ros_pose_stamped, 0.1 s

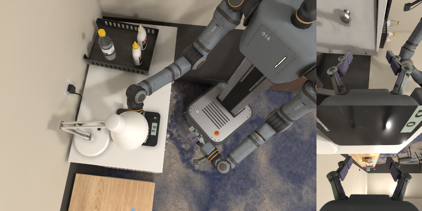R 702 -111 1027, 49 45 -74, -67 74 1, 92. L 452 18 912, 2 -99 -14, 0 -14 99, 92. Camera 721 95 2077, -19 -23 -95, -78 62 0
right_pose: {position: {x: 0.7015, y: -0.1113, z: 1.0272}, orientation: {x: -0.333, y: 0.872, z: 0.133, w: 0.332}}
right_gripper: {position: 0.0921}
left_pose: {position: {x: 0.4523, y: 0.0184, z: 0.9119}, orientation: {x: 0.754, y: 0.007, z: 0.007, w: 0.657}}
left_gripper: {position: 0.0921}

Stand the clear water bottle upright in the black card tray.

right_pose: {position: {x: 0.7329, y: -0.0864, z: 1.0113}, orientation: {x: -0.357, y: 0.874, z: 0.125, w: 0.305}}
left_pose: {position: {x: 0.4521, y: 0.0185, z: 0.9118}, orientation: {x: 0.754, y: 0.007, z: 0.007, w: 0.657}}
